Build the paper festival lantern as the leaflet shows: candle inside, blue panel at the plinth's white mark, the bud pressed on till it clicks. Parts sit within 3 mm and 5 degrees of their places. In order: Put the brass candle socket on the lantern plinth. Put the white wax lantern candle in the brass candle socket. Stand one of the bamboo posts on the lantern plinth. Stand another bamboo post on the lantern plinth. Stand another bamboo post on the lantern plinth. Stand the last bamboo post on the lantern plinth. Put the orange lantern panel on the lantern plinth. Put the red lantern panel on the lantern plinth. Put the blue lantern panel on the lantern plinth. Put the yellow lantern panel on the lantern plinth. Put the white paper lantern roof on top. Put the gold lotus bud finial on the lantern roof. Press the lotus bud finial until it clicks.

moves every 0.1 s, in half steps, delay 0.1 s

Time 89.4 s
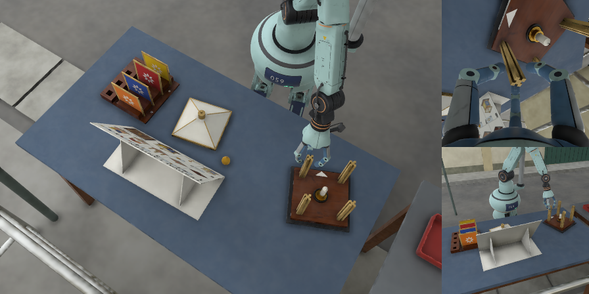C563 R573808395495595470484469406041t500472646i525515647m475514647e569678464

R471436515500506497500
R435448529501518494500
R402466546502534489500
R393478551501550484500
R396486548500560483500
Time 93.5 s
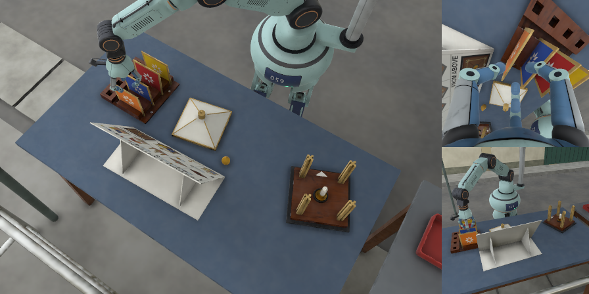C563 R413806470500600500556500583041t500472646i524515647m476514647e491709489

R497522492505500496500
R497532492505500496500t500505500i495496499m505497499
R498536494503500498500t500505500i495497499m505497499
R499532498t500502500i496498499m503498499
R500528500t500509496i487492494m513492494
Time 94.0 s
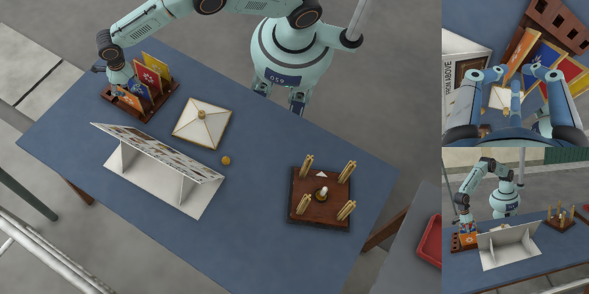C563 R412814468502600503556496583025t500479646i517510646m483510646e488715487

R500518500t500504498i495497498m504497498
R500512500t500510496i489493494m511493494
Rt500499501i501501501m499501501
Rt500504499i494497498m506497498
Rt500493503i510506505m490506505
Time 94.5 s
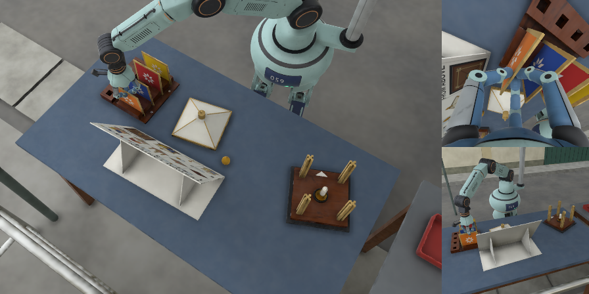C563 R412817468502600503556496583006t500486644i508505643m492505642e488717486

Rt500494503i509505504m492505504
Ri502501504m497501504
Rt500499501i498498501m502499501
Ri496497500m504498500
Ri495497500m505497500
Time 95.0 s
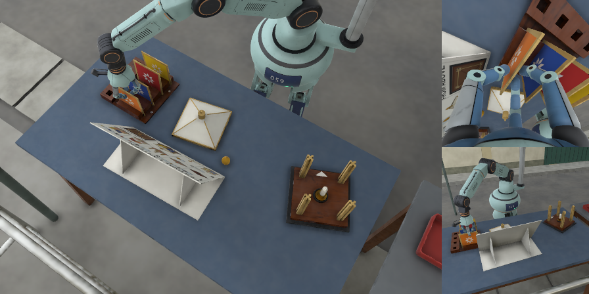C563 R412817468502600503556496583017t500480647i512507647m487508647e488717486

Ri495497500
Ri495497500m504497500
Ri494497500m505497500
Rm505497500
Rt500507498i493496496m507496496
